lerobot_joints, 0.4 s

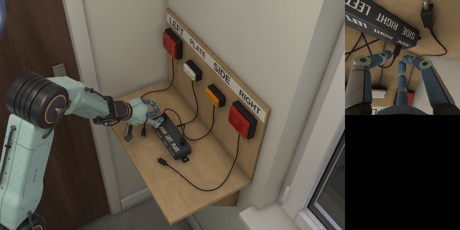R joints -35 13 123 50 -26 -120, 492 271 80, 77 20 -61, -15 98 13, 18, tips 0 -34 147, 7 4 147, -7 4 147. Torso joints 164. Base. Camera 108 -615 1109, 31 60 -73, 89 -46 0
{"j1.pos": -34.9, "j2.pos": 12.6, "j3.pos": 123.3, "j4.pos": 50.0, "j5.pos": -26.2, "j6.pos": -120.5, "grip.pos": 13, "thumb_x.pos": 0.0, "thumb_y.pos": -34.0, "thumb_z.pos": 146.7, "index_x.pos": 7.5, "index_y.pos": 4.1, "index_z.pos": 146.7, "middle_x.pos": -7.4, "middle_y.pos": 3.7, "middle_z.pos": 146.9, "t1.pos": 164.4, "forward.pos": 0.0, "left.pos": 0.0, "turn_left.pos": 0.0}

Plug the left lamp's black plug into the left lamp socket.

{"j1.pos": -28.4, "j2.pos": 7.3, "j3.pos": 121.1, "j4.pos": 40.5, "j5.pos": -2.0, "j6.pos": -122.5, "grip.pos": 12, "thumb_x.pos": 0.0, "thumb_y.pos": -34.5, "thumb_z.pos": 146.4, "index_x.pos": 6.8, "index_y.pos": 4.2, "index_z.pos": 146.4, "middle_x.pos": -6.9, "middle_y.pos": 3.8, "middle_z.pos": 146.7, "t1.pos": 164.4, "forward.pos": 0.0, "left.pos": 0.0, "turn_left.pos": 0.0}
